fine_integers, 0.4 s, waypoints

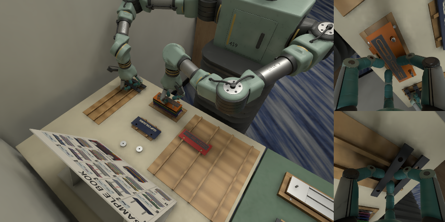R 369 -427 3, -11 -1 -99, -99 -5 11, 20, tips 0 -19 132, 14 11 131, -14 10 131. L 342 -183 52, 8 0 -100, 100 5 8, 26, tips 0 25 133, 15 -11 132, -15 -11 132. Base. Camera 820 204 708, -49 -41 -77, -65 76 1
36904,-42734,253,22154,-21120,-1104,2020,0,-1925,13217,1424,1065,13079,-1374,1047,13076,34167,-18286,5174,21228,22340,808,2568,0,2503,13343,1516,-1104,13179,-1511,-1109,13172,0,0,0

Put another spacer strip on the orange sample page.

36889,-42535,3665,22135,-21119,-1121,531,0,-1578,13070,1381,712,13021,-1315,699,13008,34210,-18343,4747,21212,22335,803,3036,0,2827,13343,1803,-1246,13162,-1770,-1250,13155,-1,-5,0
